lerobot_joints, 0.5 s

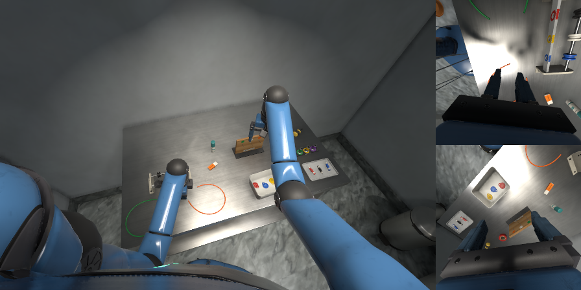R joints -16 42 74 0 -115 16, 629 -56 320, 0 0 -100, 0 100 0, 94. L joints 3 -5 106 -3 -101 -79, 402 245 123, 0 5 -100, 97 26 1, 32. Torso joints 845. Base. Camera 102 16 943, 59 14 -80, 23 -97 0
{"right_j1.pos": -16.2, "right_j2.pos": 41.6, "right_j3.pos": 73.5, "right_j4.pos": 0.0, "right_j5.pos": -115.1, "right_j6.pos": 16.3, "right_grip.pos": 100, "left_j1.pos": 3.5, "left_j2.pos": -5.1, "left_j3.pos": 105.5, "left_j4.pos": -2.7, "left_j5.pos": -100.6, "left_j6.pos": -79.1, "left_grip.pos": 34, "t1.pos": 845.0, "forward.pos": 0.0, "left.pos": 0.0, "turn_left.pos": 0.0}

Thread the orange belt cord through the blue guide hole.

{"right_j1.pos": -16.3, "right_j2.pos": 41.6, "right_j3.pos": 73.5, "right_j4.pos": 0.0, "right_j5.pos": -115.1, "right_j6.pos": 16.3, "right_grip.pos": 100, "left_j1.pos": -7.3, "left_j2.pos": -9.0, "left_j3.pos": 98.3, "left_j4.pos": -7.2, "left_j5.pos": -87.6, "left_j6.pos": -104.1, "left_grip.pos": 34, "t1.pos": 845.0, "forward.pos": 0.2, "left.pos": 0.2, "turn_left.pos": 0.0}
